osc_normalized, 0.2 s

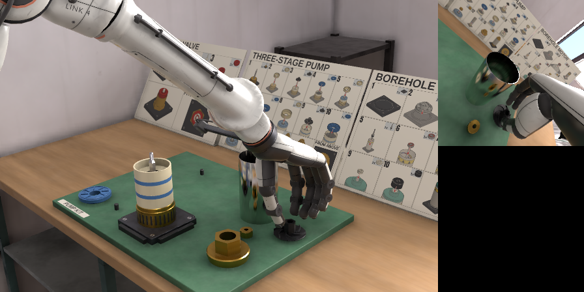R 720 -101 66, 1 -11 -99, 100 -2 1, 34, tips 21 39 177, 30 94 178, 5 94 178, -18 95 173, -39 98 155. Base. Camera -61 -712 594, 65 67 -36, 71 -71 -4

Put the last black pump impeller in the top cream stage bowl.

[-0.002, -0.002, -0.066, -0.004, 0.006, -0.018, 0.50, 0.000, 0.000, 0.000, 0.000, 0.000, 0.000, 0.000, 0.000, 0.000, 0.000, 0.000, 0.000, 0.000, 0.000, 0.000, 0.000, 0.000, 0.000]
